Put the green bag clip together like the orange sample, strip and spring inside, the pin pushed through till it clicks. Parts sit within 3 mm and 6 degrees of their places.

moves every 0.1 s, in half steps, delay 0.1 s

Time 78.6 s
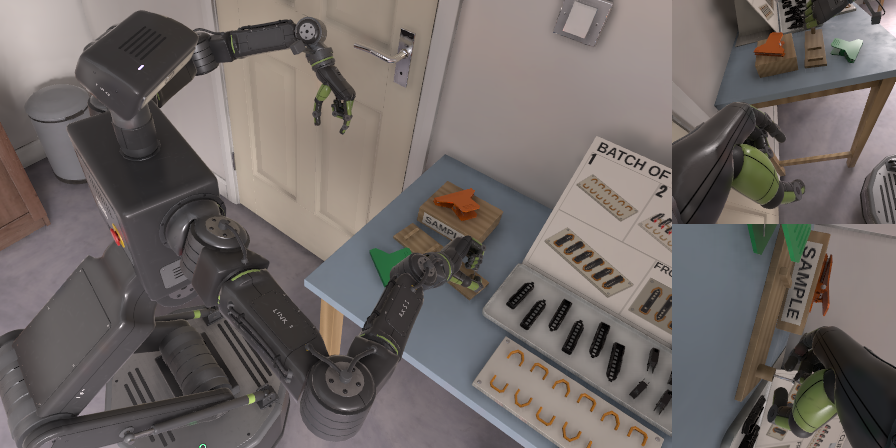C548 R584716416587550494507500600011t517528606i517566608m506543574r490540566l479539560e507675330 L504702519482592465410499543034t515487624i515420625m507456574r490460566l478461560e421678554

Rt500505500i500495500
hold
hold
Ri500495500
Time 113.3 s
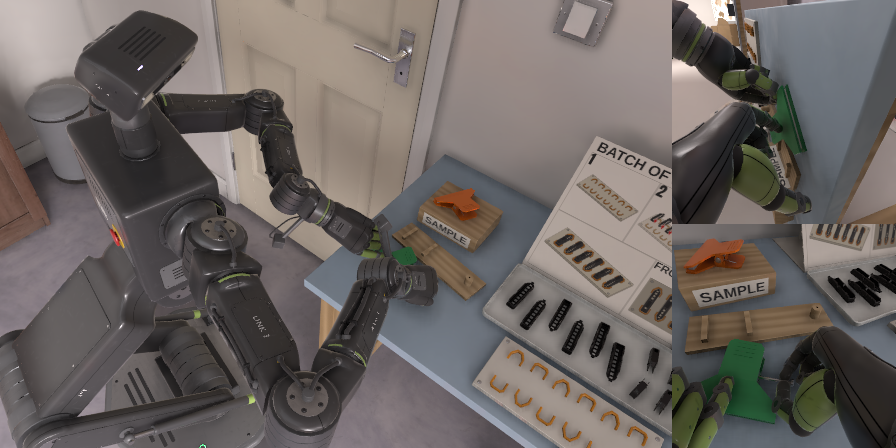C548 R547725416490588547599505511000t517537606i519551608m507544568r490541560l478540555e495670322 L529720439561564546440501580059t515504624i515403626m507456574r490460566l478461560e464688509

hold
hold
R499498506 Li500500499
R498498509
R498500509
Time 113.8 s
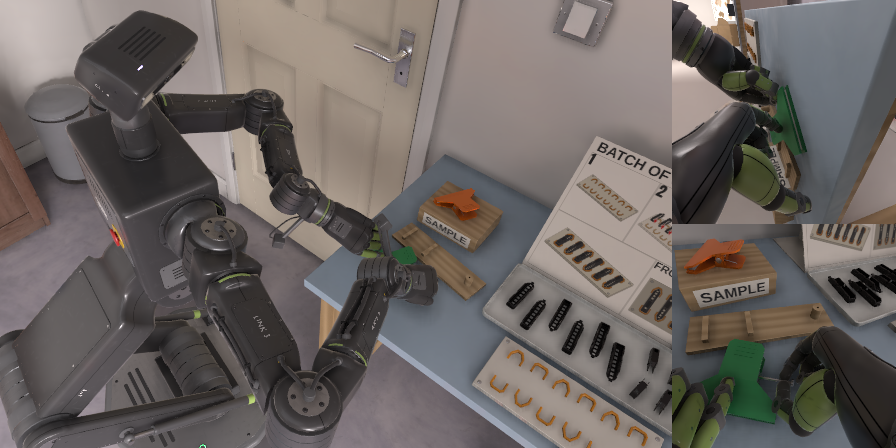C548 R547725416490588547599506511000t517537606i519551608m507544568r490541560l478540555e496670322 L529720439561564546440501580059t515504624i515403626m507456574r490460566l478461560e464688509

R498500509
R496498509
R496498509
R498498511
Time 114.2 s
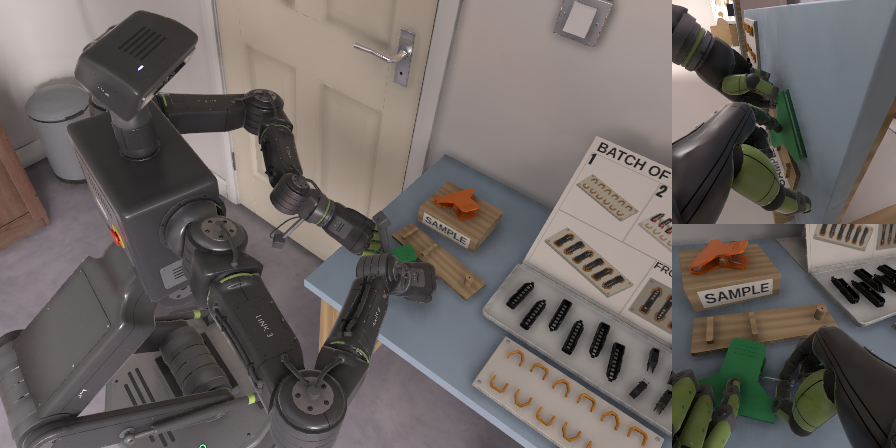C548 R546725418490588547599506511000t517537606i519551608m507544568r490541560l478540555e497671323 L529720439561564546440500580059t515504624i515403625m507456574r490460566l478461560e464688509

R498498509
hold
R498498502
hold
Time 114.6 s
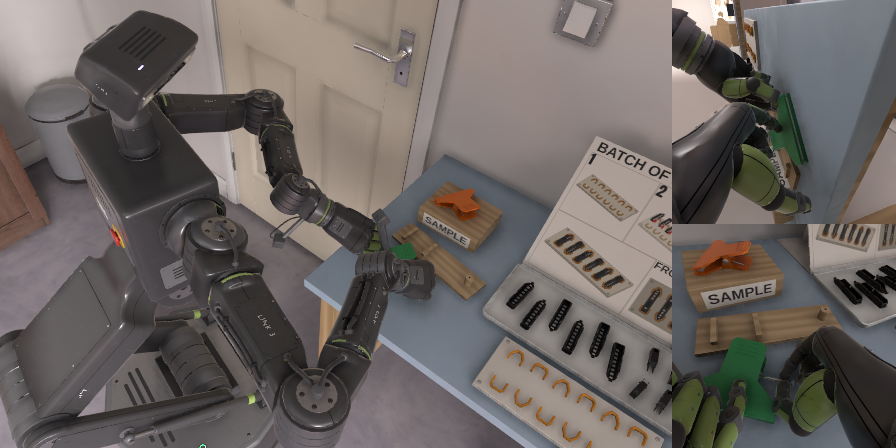C548 R546725419490588547599506511000t517537606i519551608m507544568r490541560l478540555e498671324 L529720439561564546440500580059t515504624i515403625m507456574r490460566l478461560e464688509

hold
hold
hold
hold
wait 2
